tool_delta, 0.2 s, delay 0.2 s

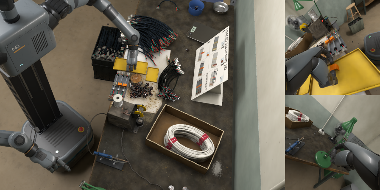R -337 1363 469, 24 96 -13, 84 -27 -47, 0, tips 35 77 94, 30 110 121, 6 40 64, -13 37 60. L -13 1558 1207, 0 100 0, 1 0 100, 11, tips 17 -27 107, 26 -66 108, 6 -43 74, -13 -40 67. Base. Camera 2322, 4 84 54, 100 -4 0

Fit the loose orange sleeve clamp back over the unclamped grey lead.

R500500500t500500500i500499500m500500500r500500500 L500500500500500500493t500495500i500504500m500500500r500500499 B500500500
